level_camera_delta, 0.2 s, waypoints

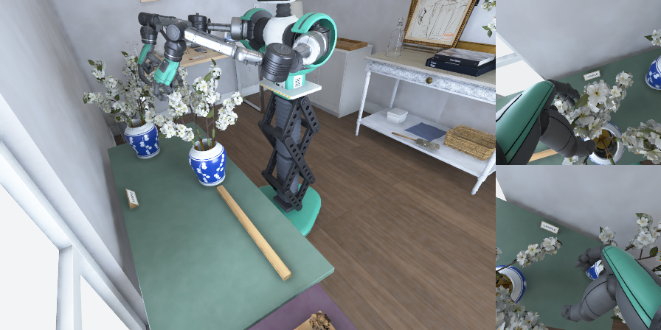R -429 336 1134, 36 93 1, -89 35 -30, 68, tips 15 5 125, 24 88 126, 6 88 125, -10 40 66, -21 39 59. L -316 331 942, 3 89 46, 77 -32 55, 68, tips 15 -5 124, 24 -88 126, 6 -89 125, -10 -40 66, -21 -39 60. Base. Camera 1591, -5 60 80, 100 9 0

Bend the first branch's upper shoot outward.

R500500500500500500499t500500500i500500500m500500500r500500500l500500500 L495500508500500500501t500500500i500500500m500500500r500500500l500500500 B500500500
